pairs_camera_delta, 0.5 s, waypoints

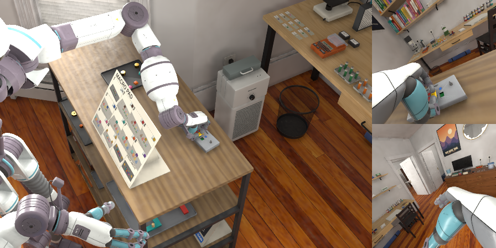R -167 270 1340, 59 -2 81, 69 53 -49, 119, tips 21 -14 152, 30 130 154, 6 130 155. L 59 45 2176, 8 58 81, -72 60 -36, 2, tips 24 -41 133, 27 -71 136, 9 -55 81. Base. Camera 1702, 2 -66 -75

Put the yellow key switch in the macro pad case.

R: position x=+0 y=+0 z=+0 thumb thumb_x=+0 thumb_y=+0 thumb_z=+0 | L: position x=+0 y=+4 z=+10 rotation rx=+0.1 ry=-0.1 rz=-0.2 grip=-1 thumb thumb_x=+0 thumb_y=-3 thumb_z=-1 index index_x=+1 index_y=+4 index_z=-2 middle middle_x=+0 middle_y=+0 middle_z=+0 | base forward=+0 left=+0 turn_left=+0.0
